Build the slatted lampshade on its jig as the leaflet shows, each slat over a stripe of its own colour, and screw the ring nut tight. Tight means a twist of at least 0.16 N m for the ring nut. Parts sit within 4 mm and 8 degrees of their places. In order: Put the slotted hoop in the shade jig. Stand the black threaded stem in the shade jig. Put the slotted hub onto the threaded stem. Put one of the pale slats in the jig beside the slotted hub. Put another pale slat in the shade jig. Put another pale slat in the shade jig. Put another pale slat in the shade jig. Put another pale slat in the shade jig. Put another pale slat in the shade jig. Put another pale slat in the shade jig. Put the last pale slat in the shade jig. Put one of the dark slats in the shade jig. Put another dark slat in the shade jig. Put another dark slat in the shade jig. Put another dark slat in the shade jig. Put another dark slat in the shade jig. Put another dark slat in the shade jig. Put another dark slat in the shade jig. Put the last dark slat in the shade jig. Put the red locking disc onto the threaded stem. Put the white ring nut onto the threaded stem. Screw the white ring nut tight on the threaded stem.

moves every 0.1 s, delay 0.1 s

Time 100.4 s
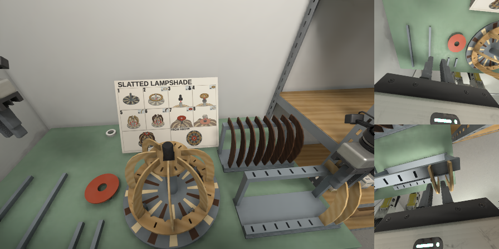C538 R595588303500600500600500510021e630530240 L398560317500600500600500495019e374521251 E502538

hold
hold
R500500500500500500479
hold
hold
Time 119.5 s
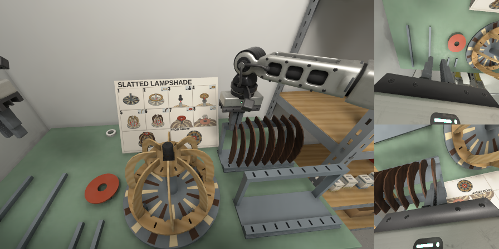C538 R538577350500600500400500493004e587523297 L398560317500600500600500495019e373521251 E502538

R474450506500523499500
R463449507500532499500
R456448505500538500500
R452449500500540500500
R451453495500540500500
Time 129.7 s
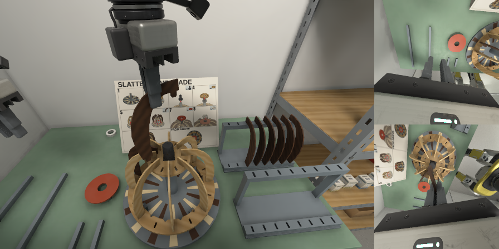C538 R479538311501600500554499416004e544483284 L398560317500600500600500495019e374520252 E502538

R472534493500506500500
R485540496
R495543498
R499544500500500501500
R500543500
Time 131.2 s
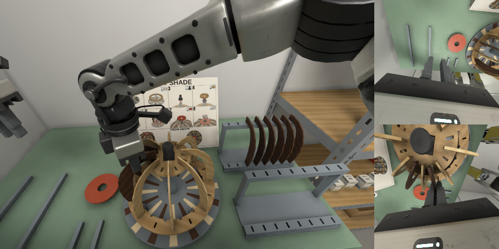C538 R469579308500600499547499412004e534497292 L398560317500600500600500495019e374520251 E502538

R500501500
R500504500
R500506500
R500506500
R500506500
R500506500
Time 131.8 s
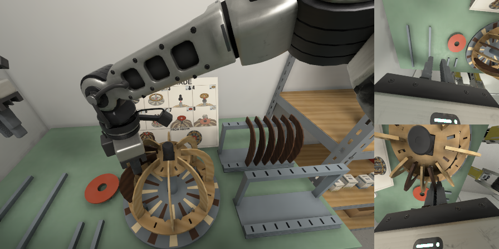C538 R469581308500600499547499412004e533498292 L398560317500600500600500495019e374520252 E502538

R500506500
R500505500
R500504500
hold
hold
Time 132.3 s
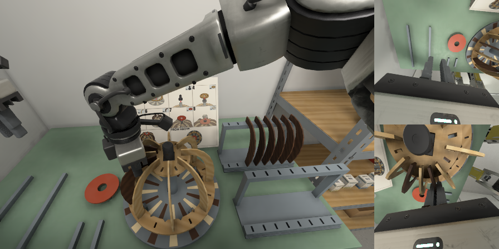C538 R469583308500600499547499412004e533499292 L398560318500600500600500495019e373520252 E502538

R500501500500500500516
hold
hold
hold
R500498500
R500494500
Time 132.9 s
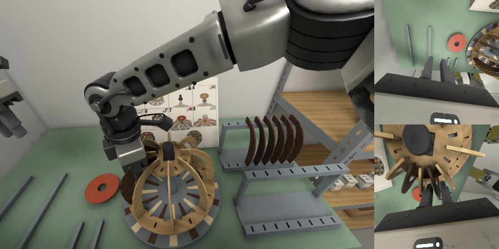C538 R469584308500600499547499412020e533499292 L398560317500600500600500495019e374520252 E502538

R500487500
R500473500
R503463502500499500500
R512462507500495500500
R524470513500491500500
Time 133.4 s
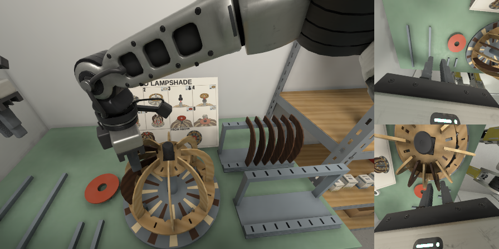C538 R470571308500600500549500413020e537493290 L398560317500600500600500495019e374521252 E502538

R539482520500485500500
R550493525500481500500
R555499526500479500500
R556501526500478499500
R556500526500478499500
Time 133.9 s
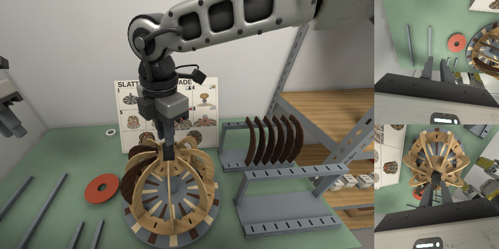C538 R493564320500600500573500432020e560493293 L398560317500600500600500495019e373521251 E502538

R556500526500478500500
R556500526500478500500
R556500526500478499500e536509494
R555500526500478499500e532509493
R555501527500478500500
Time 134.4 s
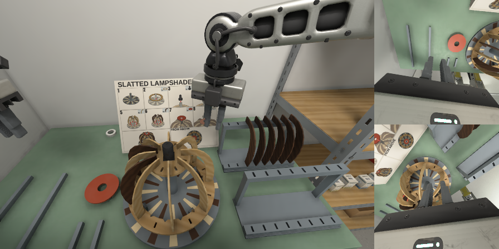C538 R523565334500600500594500467020e582499291 L398560317500600500600500495019e374520251 E502538

R555503528500478500500
R554508528500479500500
R548518527501481500500
R540529522501485499500
R525538514500490499500
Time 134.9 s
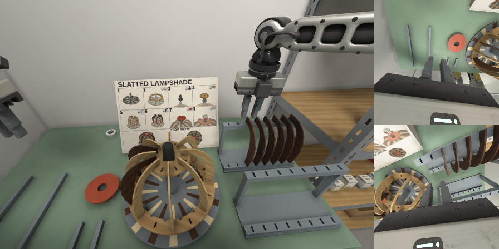C538 R551570349499600500600501503020e593509290 L398560317500600500600500495019e374521252 E502538

R512540507500495500500
R503535503
R500526501
R499516500
R500509500
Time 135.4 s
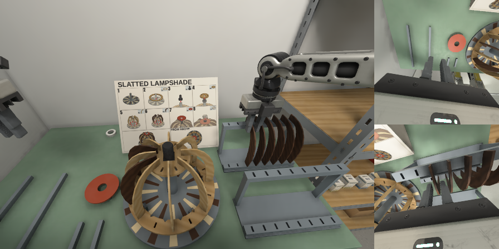C538 R555588351500600499600500510020e593517292 L398560317500600500600500495019e374521251 E502538

hold
hold
hold
R500499500500500500480
hold
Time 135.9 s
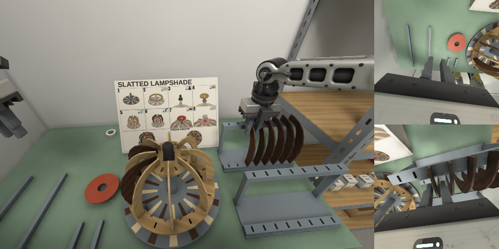C538 R556589352500600500600500510018e593517292 L398560317500600500600500495019e374521251 E502538

R500500500
hold
R500499500
R500497500
R499491500e499492498
R499479499
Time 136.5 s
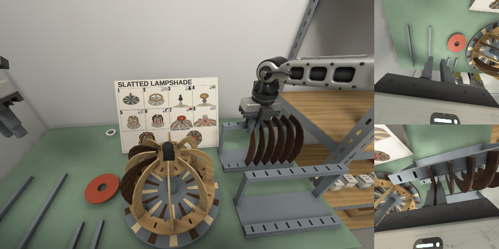C538 R555587352500600500600500510004e593516292 L398560317500600500600500495019e374520251 E502538

R496468497
R489461492500501500500
R481458484500503500500
R470457475500505500500
R463457468500506500500
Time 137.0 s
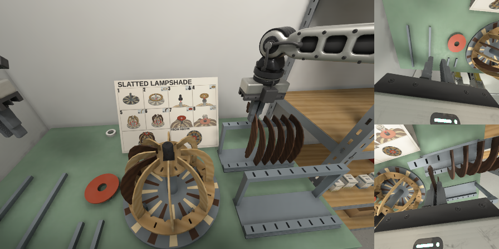C538 R547567345500600501600500506004e593505289 L398560317500600500600500495019e374520251 E502538

R460457465499506499500
R460457464499507500500e485470492
R459457463499507500500
R460459463500507500500
R459466463500507500500
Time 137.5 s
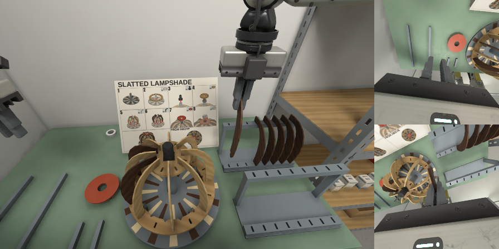C538 R526544326500600501600500493004e585490284 L398560318500600500600500495019e374520252 E502538

R459475464499507500500
R458486466499507500500
R456494468499506500500
R454499470500506501500
R454502472500507501500e464488497
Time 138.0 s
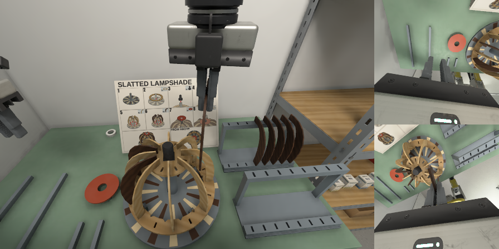C538 R503537308501600500598499481004e571481282 L398560317500600500600500495019e374520252 E502538

R453508476500507500500e461490498
R455515480500506500500e460496501
R463524486500504501500
R474532491500502501500
R487538496
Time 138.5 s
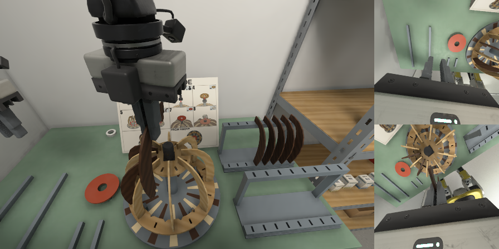C538 R483547298501600500596499472004e552480283 L398560317500600500600500495019e374521252 E502538

R496541499
R499542500500501500500
R500542500
R500540500500500500500
R500536500
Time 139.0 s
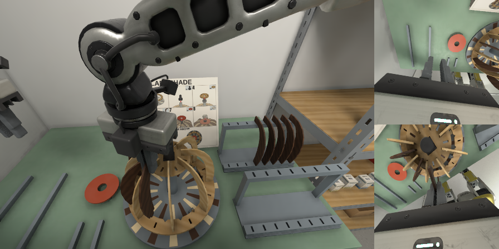C538 R481569297501600500596499471004e547487289 L398560317500600500600500495019e374521252 E502538

R501528501
R501519500
R500511500
R500505500
R500502500
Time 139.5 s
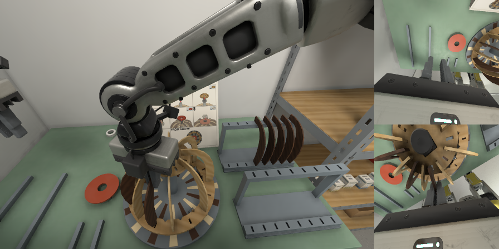C538 R482579297501600500596499471004e545491291 L398560317500600500600500495019e374521251 E502538

hold
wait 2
R500501500
R500503500
R500505500500500501500
R500506500
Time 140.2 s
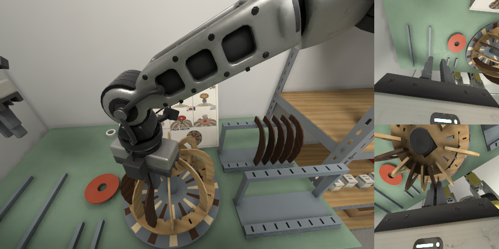C538 R482580297500600500596500471004e545491291 L398560317500600500600500495019e374521251 E502538

R500506500
R500506500
R500506500
R500506500
R500504500
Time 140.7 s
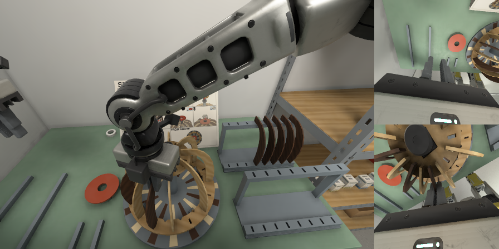C538 R482583297500600500596500471004e544493292 L398560317500600500600500495019e374521251 E502538

R500502500
hold
hold
R500500500
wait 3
R500500500500500500516
hold
hold
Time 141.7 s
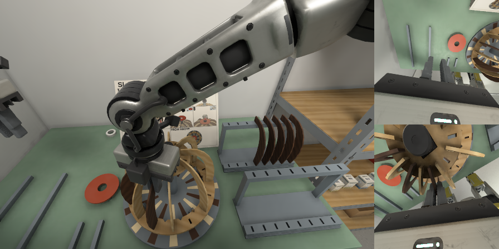C538 R482583297500600500596500471020e544493292 L398560317500600500600500495019e374520251 E502538

hold
R500499500
R500495500
R500487500
R500472500
R503462502
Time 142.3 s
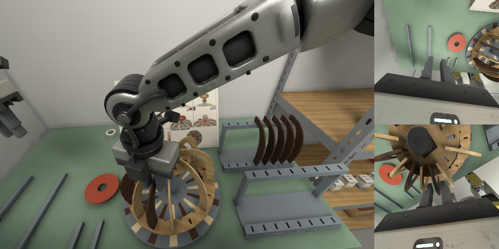C538 R482577297500600500596500471020e546490291 L398560317500600500600500495019e374520251 E502538

R512459508500498500500
R523466515500497500500
R537479524500495500500
R547491531500493499500
R552498534499493499500
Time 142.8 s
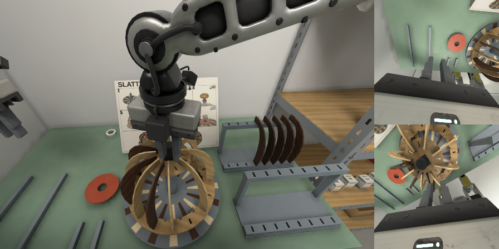C538 R496563307500600500598500478020e563487289 L398560317500600500600500495019e374521252 E502538

R553500535500493500500
R553501535500493500500
R552500535500493499500
R552501535500493499500
R552500535501493500500e528511494
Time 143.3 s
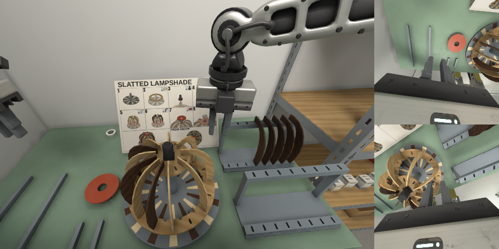C538 R524563326500600500600500491020e584494288 L398560317500600500600500495019e374521251 E502538

R553500534500493500500e524511494
R552501534500492500500e519513496
R552505535500492499500
R551512534501493499500
R548523531501494500500
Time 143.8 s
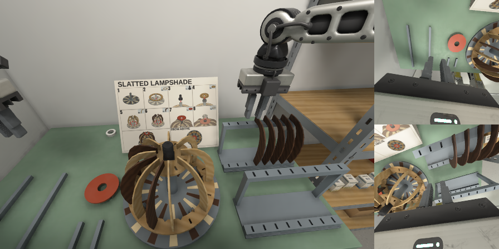C538 R552565345500600500600500505020e594502287 L398560317500600500600500495019e374520251 E502538

R539534525500495500500
R524541516
R511542508501498500500
R503535503
R500526501
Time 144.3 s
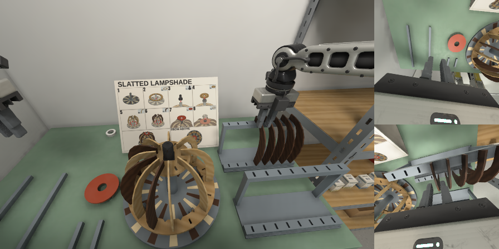C538 R564584352500600500599501510020e596513290 L398560317500600500600500495019e374520252 E502538

R499515500
R499508500
hold
hold
hold
